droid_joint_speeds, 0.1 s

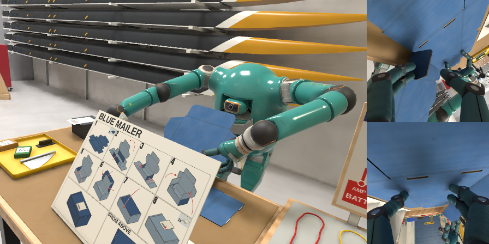R joints 95 32 -57 28 -63 78 8, 671 -81 22, -5 68 -73, -100 1 7, 80, tips 0 -48 146, 12 49 146, -12 48 147. L joints 107 67 -96 80 -31 54 -32, 581 139 89, -2 -70 -71, 76 -47 45, 50, tips 0 33 145, 12 -32 146, -12 -35 147. Torso joints 402. Base. Camera 1250 510 465, -77 -57 -29, -62 78 10

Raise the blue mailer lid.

[0.01, -0.02, 0.00, -0.03, 0.00, 0.01, -0.01, 0.38, 0.000, 0.000, 0.000, 0.000, 0.000, 0.000, 0.000, 0.000, 0.000, 0.02, -0.04, 0.01, 0.01, -0.02, -0.02, 0.06, 0.62, 0.000, 0.000, 0.000, 0.000, 0.000, 0.000, 0.000, 0.015, -0.005, 0.000, 0.000, 0.000, 0.00]
